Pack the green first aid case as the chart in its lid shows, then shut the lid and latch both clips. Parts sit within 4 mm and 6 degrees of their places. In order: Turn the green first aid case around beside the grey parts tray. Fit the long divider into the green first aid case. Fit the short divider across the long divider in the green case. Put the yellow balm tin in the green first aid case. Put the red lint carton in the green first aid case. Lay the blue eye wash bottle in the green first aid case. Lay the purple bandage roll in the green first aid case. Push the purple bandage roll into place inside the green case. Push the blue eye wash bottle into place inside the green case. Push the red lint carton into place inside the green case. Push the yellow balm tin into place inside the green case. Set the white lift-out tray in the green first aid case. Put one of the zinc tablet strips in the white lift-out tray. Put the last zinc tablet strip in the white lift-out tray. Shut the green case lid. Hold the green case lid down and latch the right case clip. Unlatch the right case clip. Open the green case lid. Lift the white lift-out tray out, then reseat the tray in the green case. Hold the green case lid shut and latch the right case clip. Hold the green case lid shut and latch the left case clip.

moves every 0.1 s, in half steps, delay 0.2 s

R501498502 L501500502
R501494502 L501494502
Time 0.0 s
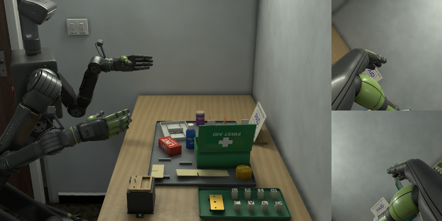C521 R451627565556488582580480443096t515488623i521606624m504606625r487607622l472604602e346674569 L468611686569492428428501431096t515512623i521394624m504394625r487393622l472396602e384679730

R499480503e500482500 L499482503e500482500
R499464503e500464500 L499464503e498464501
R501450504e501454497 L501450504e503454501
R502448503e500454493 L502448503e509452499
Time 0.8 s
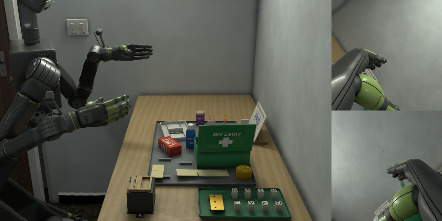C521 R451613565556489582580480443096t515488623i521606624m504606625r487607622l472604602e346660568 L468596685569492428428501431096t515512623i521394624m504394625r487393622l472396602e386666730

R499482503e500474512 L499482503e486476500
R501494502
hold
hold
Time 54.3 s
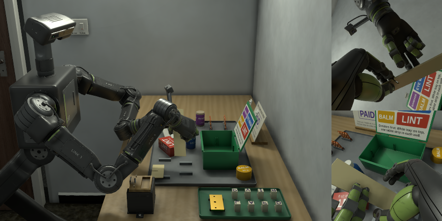C521 R509663606477573564597518513058t515510624i523583625m506584625r490541564l478540559e447672537 L503657615599509512486576564000t515460625i524448626m506446625r490458556l478459551e453659702

hold
Rr500499501
hold
R499496498
R500490493
R504478481
R507468471
R506466472
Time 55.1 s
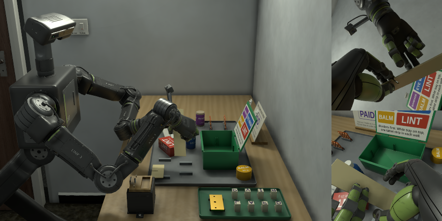C521 R509662605477573564597518513058t515510624i523583625m506584625r490540566l478539559e448671536 L503657615599509512486576564000t515460624i524448626m506446625r490458556l478459551e453659702

R505472478
R502484489
hold
hold
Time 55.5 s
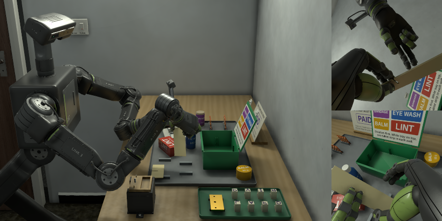C521 R511656600477573564597518513058t515510624i523583625m506584625r490540566l478539559e450667534 L503657615599509512486576564000t515460625i524448626m506446625r490458556l478459551e453659702

hold
R493494490497500495500 L509490503494498506500
R488488479490500488500 L524482508489498517500e508482502
R483482463481498479500 L542474513483496528500e512472504
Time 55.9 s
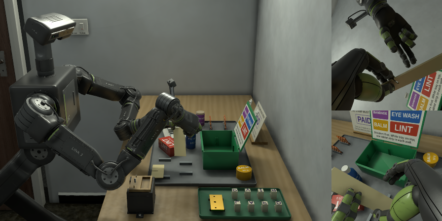C521 R511655599478574563598517513058t515510624i523583625m506584625r490540566l478539559e450667533 L504657616599511512484577562000t515460625i524448626m506446625r490458556l478459551e453658702

R475476452477498472500 L557470517478494539500e513468506
R473472444474498467500 L567474518472494545500e512470504
R472472439471496467500 L571482520471492548500e512468504
R470472441471496467500 L573492524470492549500i497509496r500499500e511468502
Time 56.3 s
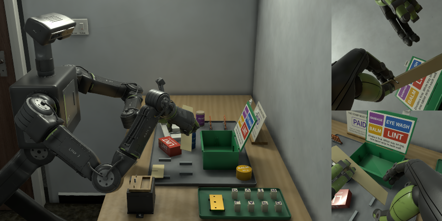C521 R507651589494586550599500512058t515510624i523583625m506584625r490540566l478539559e447666524 L516653619592538511461578548000t515460625i524448626m506446625r490458556l478459551e456652703

R470472441471496467500 L575502523470492549500e511470502
R470474441470496465500 L576510524470492549500
R471474442471496467500 L575518523470494549500
R473476444472496468500 L573528524471494548500
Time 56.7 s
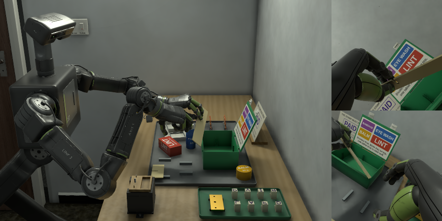C521 R503646575517594531596477518058t515510624i523583625m506584625r490540566l478539559e441663513 L532655624571570504432567529000t514460625i524448626m506446625r490457556l478459551e458646703

R476478449476496470500 L568536523475494543500
R481482460480498477500 L552532516480494532500
R485486474487500484500 L534522511485496522500e508492490
R492494488493500493500 L514512507
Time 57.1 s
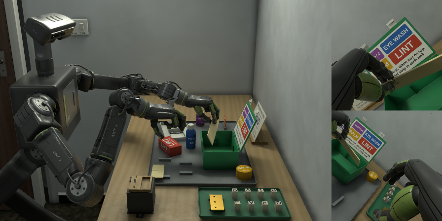C521 R499642563537592514588461525058t515510624i523583625m506584625r490540566l478539559e433661503 L545662628546588491413547514000t514460625i524448626m506446625r490457556l478459551e460644700

R496496498 L503504505
L498500501500500500500
R498498501
hold
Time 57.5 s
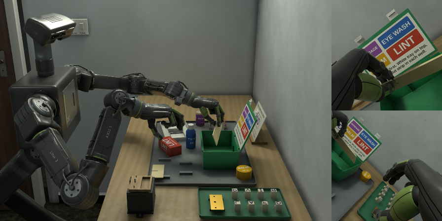C521 R498641561540591511587458526058t515510624i523583625m506584625r490540566l478539559e432661501 L547664629543590489411544512000t514460625i524448626m506446625r490457556l478459551e461643700

hold
L498504501
L498510501
L498518501501500502500
L498522501
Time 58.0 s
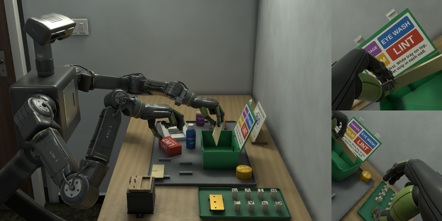C521 R498641561540591512587459526058t515510624i523583625m506584625r490540566l478539559e431661501 L547665629542590489411544512000t514460625i524448626m506446625r490457556l478459551e461643699

L498524501503498501500
L497524502502496499500
L496520501500490500500
L494516499500484500500
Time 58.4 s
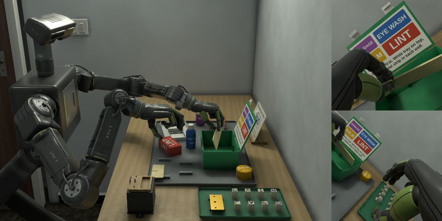C521 R498641561540591512587459526058t515510624i523583625m506584625r490540566l478539559e431661501 L547670629542590491410543512000t514460625i524448626m506446625r490457556l478459551e460646699

L492514498500482500500
L492514498500482500500
L493510497500484500500
L494506499500488500500
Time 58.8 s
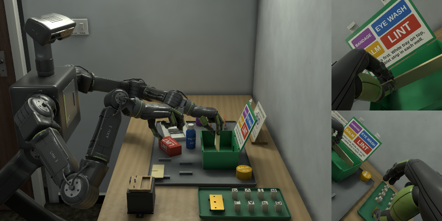C521 R498641561540591512587459526058t515510624i523583625m506584625r490540566l478539559e431661501 L546674629542590495409542502000t514460625i524448626m506446625r490457556l478459551e461649695

L496502501500494500500
hold
Lt504484494
hold
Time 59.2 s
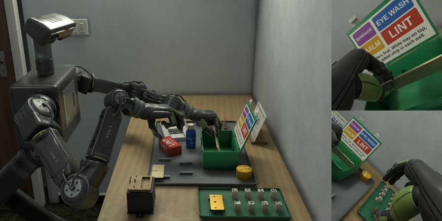C521 R498641561540591512587459526058t515510624i523583625m506584625r490540566l478539559e431661501 L546676628543590498410543495000t514460625i524448626m506446625r490457556l478459551e461650693

L498498501
L498502501
L499504503
L498504504502500499500
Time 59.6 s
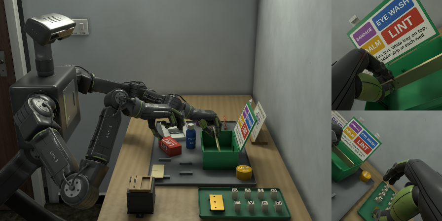C521 R498641561540591512587459526058t515510624i523583625m506584625r490540566l478539559e431661501 L546676628543590498410542495000t515460624i524448626m506446625r490457556l478459551e461651693

L498502504
hold
L498498501499498498500
L497498502
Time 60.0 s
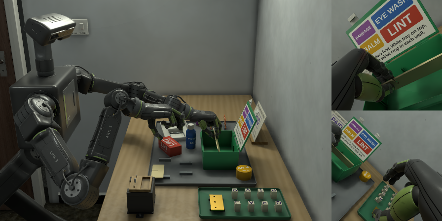C521 R498641561540591512587459526058t515510624i523583625m506584625r490540566l478539559e431661501 L546677629543590499410543495000t515460624i524448626m506446625r490457556l478459551e461651693

L496498501500500500500
L494498502
hold
L494498502
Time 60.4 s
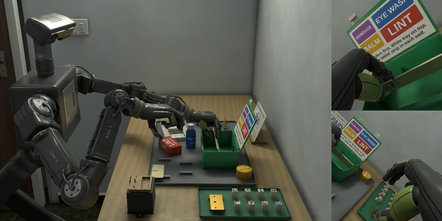C521 R498641561540591512587459526058t515510624i523583625m506584625r490540566l478539559e431661501 L545677629543590499410543495000t515460624i524448626m506446625r490457556l478459551e461651693

hold
L503498501500500512500
L510496501500500522500
L513496501500500526500
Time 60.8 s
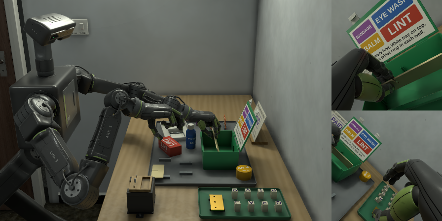C521 R498641561540591512587459526058t515510624i523583625m506584625r490540566l478539559e431661501 L545678629540592499409540495000t515460624i524448626m506446625r490457556l478459551e461651693

L512498500502500525500
L512500500501500523500
L511500502501500523500
L509500503502500521500
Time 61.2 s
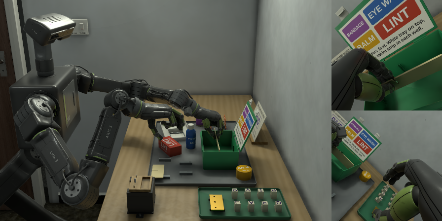C521 R498641561540591512587459526058t515510624i523583625m506584625r490540566l478539559e431661501 L547678628522597500403522495000t515460624i524448626m506446625r490457556l478459551e465646688

L508500502501500516500
L504500502499500510500
L501500502
hold
